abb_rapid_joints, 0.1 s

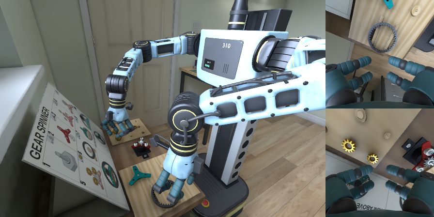R joints 83 20 -101 74 84 -66 -68, 558 -59 45, 14 10 -99, -56 83 1, 23, tips 19 -20 109, 19 19 109, -19 19 109, -19 -19 109. L joints 107 54 -125 100 96 -68 67, 481 275 86, 1 1 -100, -91 -41 -1, 29, tips 19 23 109, 19 -23 109, -19 -22 109, -19 23 109. Torso joints 602. Base. Camera 651 480 449, -44 -77 -46, -88 48 3
T_ROB_R: MoveAbsJ [83.3,20.4,-101.4,74.4,83.9,-65.9,-67.9], vmax, fine, tool0;
T_ROB_R: g_MoveTo 23.0;
T_ROB_R: Set_thumb [18.6,-19.7,109.4];
T_ROB_R: Set_index [18.6,19.4,108.9];
T_ROB_R: Set_middle [-18.6,19.3,108.6];
T_ROB_R: Set_ring [-18.6,-19.2,108.9];
T_ROB_L: MoveAbsJ [107.1,53.6,-124.5,100.2,96.0,-68.1,66.6], vmax, fine, tool0;
T_ROB_L: g_MoveTo 29.4;
T_ROB_L: Set_thumb [18.5,22.8,109.4];
T_ROB_L: Set_index [18.6,-22.7,109.1];
T_ROB_L: Set_middle [-18.6,-22.1,109.0];
T_ROB_L: Set_ring [-18.6,22.5,109.1];
Set_torso [602.2];
Set_base [0.0,0.0,0.0];

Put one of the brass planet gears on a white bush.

T_ROB_R: MoveAbsJ [81.6,20.8,-101.7,71.7,82.7,-64.4,-65.5], vmax, fine, tool0;
T_ROB_R: Set_thumb [18.6,-19.6,109.4];
T_ROB_R: Set_index [18.6,19.2,108.7];
T_ROB_R: Set_middle [-18.6,19.5,108.8];
T_ROB_R: Set_ring [-18.6,-19.5,109.0];
T_ROB_L: Set_thumb [18.6,22.8,109.3];
T_ROB_L: Set_index [18.6,-22.1,108.9];
T_ROB_L: Set_middle [-18.6,-21.6,108.8];
T_ROB_L: Set_ring [-18.6,22.4,109.0];
Set_base [0.0,0.1,0.0];
